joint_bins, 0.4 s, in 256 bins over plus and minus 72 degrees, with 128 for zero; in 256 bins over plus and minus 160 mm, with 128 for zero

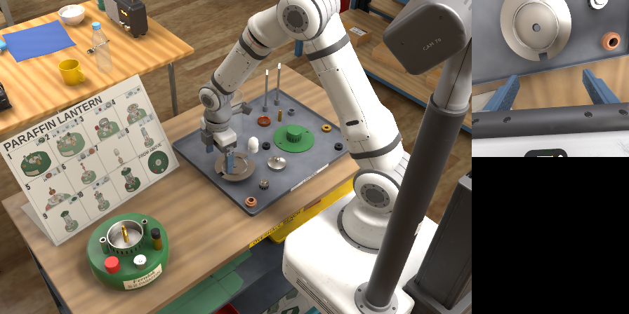R joints -16 29 119 0 32 -69, 494 128 101, -1 0 -100, -100 8 1, 91. Torso joints 559. Base. Camera -321 721 1074, 56 -45 -69, -63 -78 0

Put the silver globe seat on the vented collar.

141 135 128 129 121 106 211 128 128 128 128
